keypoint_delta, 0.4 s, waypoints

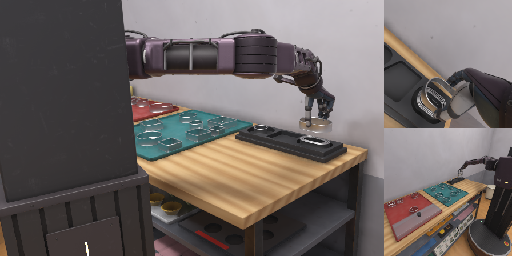R 337 329 1099, 0 100 0, 76 0 65, 57, tips 13 5 105, 20 74 105, 5 74 105, -8 35 47, -18 35 43. Base. Camera 428, -2 29 96, 100 5 0

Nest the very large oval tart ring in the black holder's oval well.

R500503499512501509489501490t501512500i500495500m500494500r500500500l500500500 B500500500
